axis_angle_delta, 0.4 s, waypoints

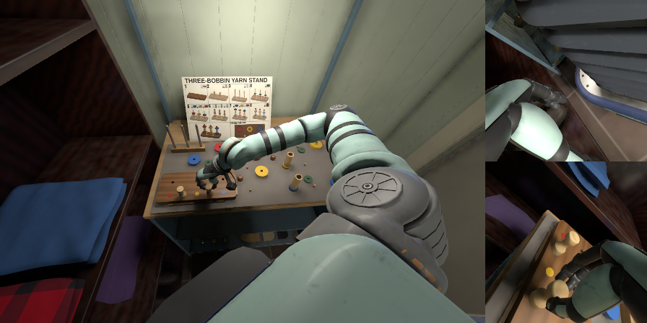R 396 -140 913, -1 -1 -100, 66 75 -1, 18, tips 12 24 104, 18 55 106, 3 54 105. L 40 246 467, -25 13 -96, -85 44 28, 81, tips 13 10 103, 18 -89 104, 3 -90 105. Base. Head -36 48. Camera 86 -47 1436, 50 -39 -77, -58 -81 3

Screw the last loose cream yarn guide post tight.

right position: 0.0 0.0 -0.1; rotation: 0.00 -0.02 -1.00 46.4; gripper: 0.3; thumb: 0.4 1.2 -0.4; index: -0.1 -1.2 -0.4; middle: 0.0 -0.2 -0.1
left position: 0.0 0.0 0.0; thumb: 0.0 0.0 0.0
base: 0.0 0.0 0.0
